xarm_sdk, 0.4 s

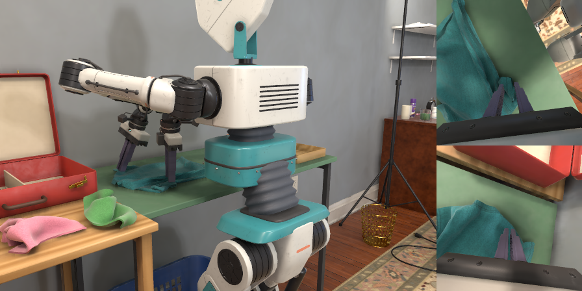R 536 186 45, 26 27 -92, 95 7 29, 6. L 310 119 48, 16 -7 -98, -92 35 -17, 29. Base. Camera -757 835 421, 74 -65 -20, -66 -75 0
right.set_servo_cartesian([535.7, 186.1, 45.1, 162.4, -14.1, 98.6])
right.set_gripper_position(40)
left.set_servo_cartesian([309.7, 118.6, 47.9, -170.0, -0.6, -110.8])
left.set_gripper_position(194)
base.move(0.0, 0.0, 0.0)

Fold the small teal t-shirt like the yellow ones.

right.set_servo_cartesian([536.1, 185.8, 38.7, 162.4, -14.1, 98.6])
right.set_gripper_position(53)
left.set_servo_cartesian([309.0, 119.3, 41.5, -170.0, -0.7, -110.9])
